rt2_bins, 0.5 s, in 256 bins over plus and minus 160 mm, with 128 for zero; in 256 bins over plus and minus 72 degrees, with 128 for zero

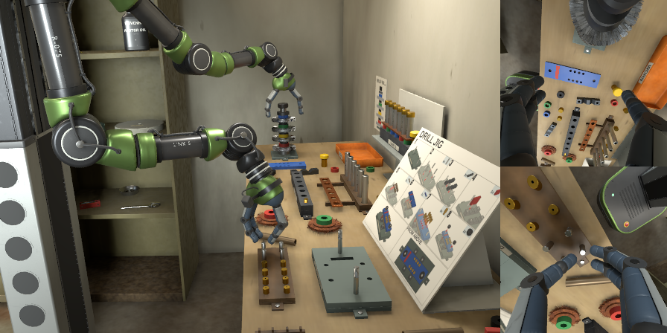R 468 -127 53, -4 2 -100, -87 50 5, 19, tips 0 -19 146, 12 18 146, -12 18 146. L 599 652 211, 0 0 -100, 99 12 0, 115, tips 0 67 146, 12 -65 147, -12 -65 147. Base. Camera 424 -1134 531, 2 96 -29, 100 -3 -4

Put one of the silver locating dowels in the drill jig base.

0 128 128 123 128 128 128 218 128 129 128 128 127 128 128 127 128 128 128 128 128 128 128 22 128 128 128 128 128 128 128 128 128 128 128 128
